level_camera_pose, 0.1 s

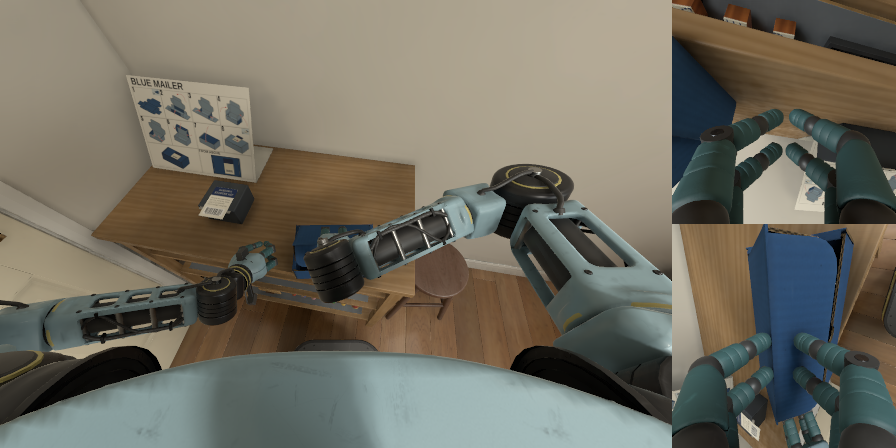R -4 477 228, -1 84 54, 1 54 -84, 19, tips 19 -19 130, 19 17 129, -19 16 129, -19 -18 130. L -201 570 268, 8 65 76, -99 12 1, 4, tips 19 12 130, 19 -8 129, -19 -9 129, -19 10 129. Base. Head 0 58. Camera 1426, 0 85 53, 100 0 0
R499619307499584554501554416019t500500500i500500500m500500500r500500500 L450643317508565576401512501004t500500500i500500500m500500500r500500500 B500500500 E500500

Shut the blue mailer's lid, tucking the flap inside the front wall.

R499619307499584554501554416020t500501500i500501501m500500501r500502500 L451640335517584551402519501015t500503501i500492502m500493502r500506502
